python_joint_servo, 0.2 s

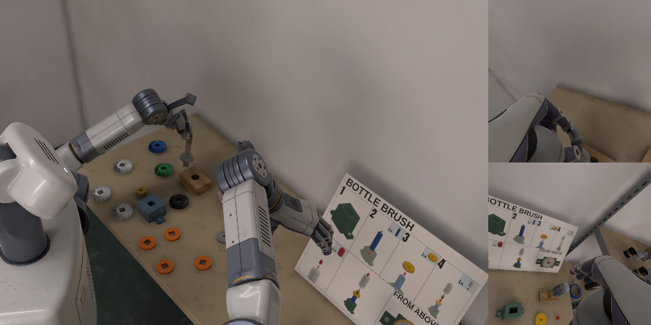R joints 111 11 -81 96 -106 97 -97, 518 59 1214, 0 0 -100, 100 0 0, 96, tips 15 -12 123, 21 106 124, 4 106 125, -13 107 122, -28 104 102. L joints -30 49 56 110 33 -82 70, 347 687 993, 37 -2 -93, -11 -99 -2, 4, tips 16 -32 124, 17 -58 125, 7 -45 63, -10 -43 56, -22 -41 51. Torso joints 725. Base. Camera 299 -742 2116, 11 75 -65, 99 -12 3
right.servo_j([1.930, 0.191, -1.420, 1.670, -1.842, 1.688, -1.698])
right.gripper.move(0.096)
right.move_thumb(0.015, -0.012, 0.123)
right.move_index(0.021, 0.106, 0.124)
right.move_middle(0.004, 0.106, 0.125)
right.move_ring(-0.013, 0.107, 0.122)
right.move_little(-0.028, 0.104, 0.102)
left.servo_j([-0.529, 0.853, 0.970, 1.925, 0.573, -1.432, 1.223])
left.gripper.move(0.004)
left.move_thumb(0.016, -0.032, 0.124)
left.move_index(0.017, -0.058, 0.125)
left.move_middle(0.007, -0.045, 0.063)
left.move_ring(-0.010, -0.043, 0.056)
left.move_little(-0.022, -0.041, 0.051)
torso.move(0.725)
base.move(0.000, 0.000, 0.000)

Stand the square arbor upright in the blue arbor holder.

right.servo_j([1.929, 0.192, -1.421, 1.672, -1.843, 1.689, -1.697])
left.servo_j([-0.600, 0.758, 1.089, 1.997, 0.713, -1.376, 1.022])
left.gripper.move(0.000)
left.move_thumb(0.018, -0.044, 0.120)
left.move_index(0.018, -0.047, 0.122)
left.move_little(-0.021, -0.041, 0.051)
